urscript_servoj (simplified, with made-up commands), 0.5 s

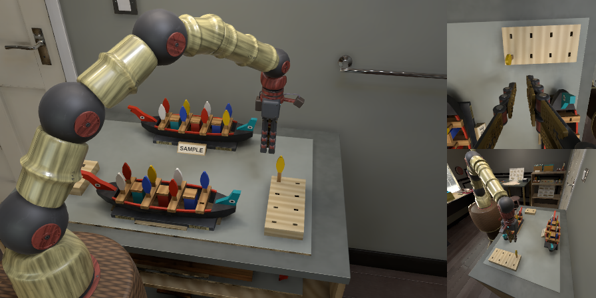R joints 36 35 22 63 0 60 -125, 611 -420 216, -2 1 -100, -100 2 2, 20. Torso joints 318. Base. Camera -439 -461 966, 79 14 -59, 16 -99 -1
servoj([0.6281, 0.6109, 0.3899, 1.1034, 0.0019, 1.0533, -2.1835])
rq_move(216)
set_torso([0.318])
set_base([0.000, 0.000, 0.0000])

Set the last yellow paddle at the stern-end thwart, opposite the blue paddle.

servoj([0.6528, 0.7738, 0.3352, 0.9485, -0.0011, 1.0880, -2.2059])
